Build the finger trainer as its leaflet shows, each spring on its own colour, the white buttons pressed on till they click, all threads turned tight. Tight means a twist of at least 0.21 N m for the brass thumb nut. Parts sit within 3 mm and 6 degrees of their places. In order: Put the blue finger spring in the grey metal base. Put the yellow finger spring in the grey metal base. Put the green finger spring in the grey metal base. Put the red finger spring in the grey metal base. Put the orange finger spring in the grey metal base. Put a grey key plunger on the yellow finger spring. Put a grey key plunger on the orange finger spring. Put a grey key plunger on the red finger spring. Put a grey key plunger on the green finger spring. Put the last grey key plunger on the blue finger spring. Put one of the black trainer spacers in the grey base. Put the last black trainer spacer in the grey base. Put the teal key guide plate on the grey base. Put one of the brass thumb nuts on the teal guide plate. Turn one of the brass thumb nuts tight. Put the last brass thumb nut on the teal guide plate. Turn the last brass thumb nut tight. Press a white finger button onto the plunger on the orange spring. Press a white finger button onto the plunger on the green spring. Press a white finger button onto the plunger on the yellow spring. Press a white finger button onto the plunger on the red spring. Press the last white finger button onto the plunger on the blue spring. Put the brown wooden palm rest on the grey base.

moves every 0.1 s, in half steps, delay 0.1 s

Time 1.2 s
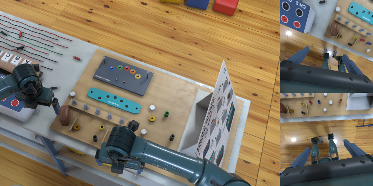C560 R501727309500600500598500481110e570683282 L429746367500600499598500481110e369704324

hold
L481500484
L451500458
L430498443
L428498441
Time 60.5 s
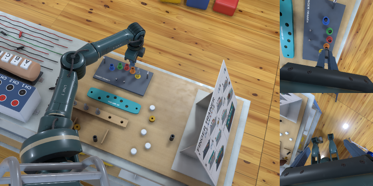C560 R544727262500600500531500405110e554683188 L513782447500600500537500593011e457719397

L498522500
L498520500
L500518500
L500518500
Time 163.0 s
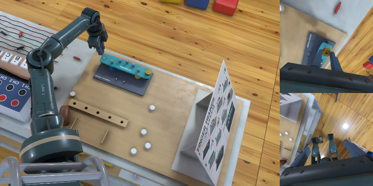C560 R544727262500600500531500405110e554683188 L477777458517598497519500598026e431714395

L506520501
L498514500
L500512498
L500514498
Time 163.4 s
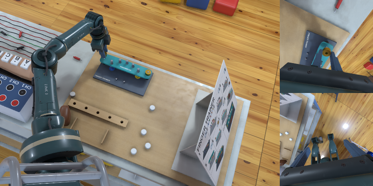C560 R544727262500600500531500405110e554683188 L479781458517598497519500598026e433715395

L500514500
hold
L500502500
hold
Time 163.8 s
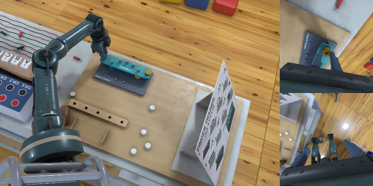C560 R544727262500600500531500405110e554683188 L479784458517598497519500598026e434715395

hold
L500506500
L500512500
hold
hold
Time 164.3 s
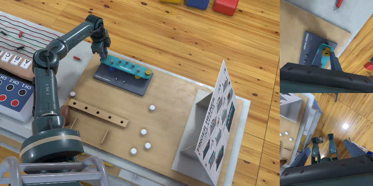C560 R544727262500600500531500405110e554683188 L480785458517598497520500598025e434716396

hold
L500504500500500500510
hold
hold
hold
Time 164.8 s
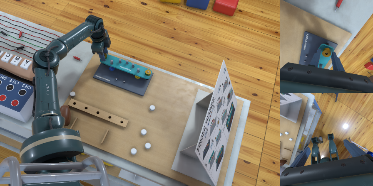C560 R544727262500600500531500405110e554683188 L480786458517598497520500598035e434716396

L500500500500472502500
L500500502500426502500
L499500504500398502500
L497498504499388504500
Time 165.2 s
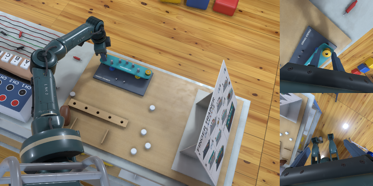C560 R544727262500600500531500405110e554683188 L479786459516599502483500599035e432715395

L499500504499386504500
L498500502498384502500
L498500502498384502500
L498502500496384501500
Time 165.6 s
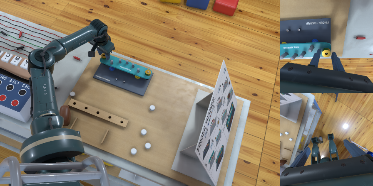C560 R544727262500600500531500405110e554683188 L479786459507599510414500551035e431715395

L498502500496384499500
L498500500496384499500
L498502498496386497500
L498502498496386497500
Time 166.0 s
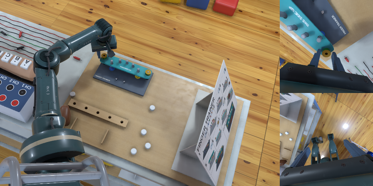C560 R544727262500600500531500405110e554683188 L478786459497600508406500466035e435716396

L498502498497386495500
L501502496497386495500e514498503
L501500496499386494500
L502500498501386494500
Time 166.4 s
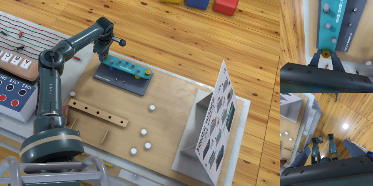C560 R544727262500600500531500405110e554683188 L478786458496600501465500406035e438717396

L500502500501386494500
L502500500501386494500
L502500500501412494485
L502500500501458496500
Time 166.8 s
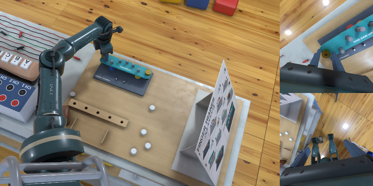C560 R544727262500600500531500405110e554683188 L479786458499600500547500412035e439717396

L500500500
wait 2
L500500498500500500494
L500500498500526500500
L500502498500570502500
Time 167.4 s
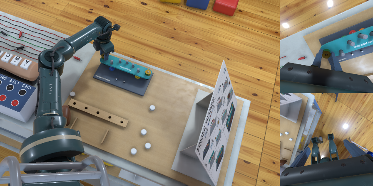C560 R544727262500600500531500405110e554683188 L479786458500600500556500417026e438717396

L500504498500600502500
L500504498500610502500
L500504498499610504500
L502504498499612504500
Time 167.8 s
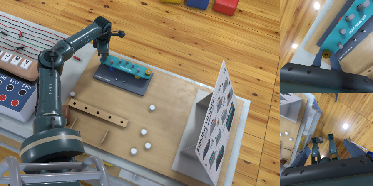C560 R544727262500600500531500405110e554683188 L479787458501600500494500400025e438717396

L500504498498612502500
L500504498498612502500
L500504498498610502500
L500504498498612502500
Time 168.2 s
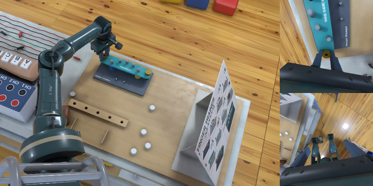C560 R544727262500600500531500405110e554683188 L479787458500600500422500437025e438717396

L500504498499612504500
L500504498499612504500
L500502498497610504500
L500502498497610504500
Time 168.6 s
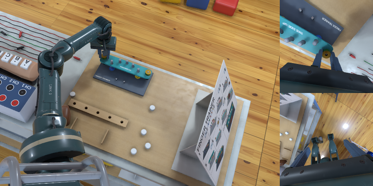C560 R544727262500600500531500405110e554683188 L479787458500600501401500516025e438717396

L500502498498610502500
L500502498500610502500
Re498500500 L500502498500610502500e502494500
L500502498497610504500
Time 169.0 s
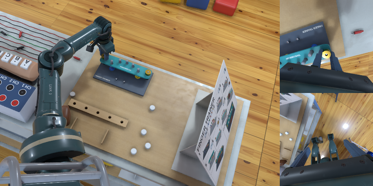C560 R544727262500600500531500405110e554683188 L479787458501600500446500584025e438718396

L500502498499610504500
L500502498500610502500
L500500498498610502500
L500500498500610502500
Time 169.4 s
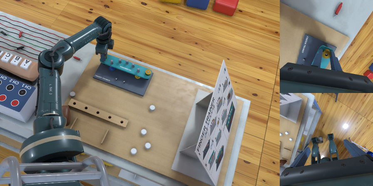C560 R544727262500600500531500405110e554683188 L479787458500600500527500596025e438717396

L500500498500610502500
L500500498497610504500
L500500498497608504500
L500500498498610502500
